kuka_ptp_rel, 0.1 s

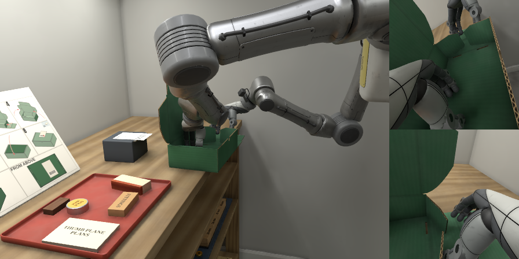R joints 10 12 -28 116 -9 -79 70, 594 -141 889, 26 36 -90, 88 -47 6, 67, tips 12 8 134, 25 92 135, 6 93 135, -11 93 131. L joints 69 49 -98 109 39 -30 48, 590 58 868, 0 0 -100, -57 82 0, 43, tips 14 -19 133, 25 -79 135, 7 -78 134, -11 -81 132. Torso joints 779. Base. Camera 126 950 1226, 45 -85 -26, -89 -46 -4

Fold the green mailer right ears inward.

R: PTP_REL {A1 0.90, A2 0.73, A3 -0.71, A4 0.18, A5 2.43, A6 -0.37, A7 -1.99}
R: GRIP(65.8)
L: GRIP(28.0)
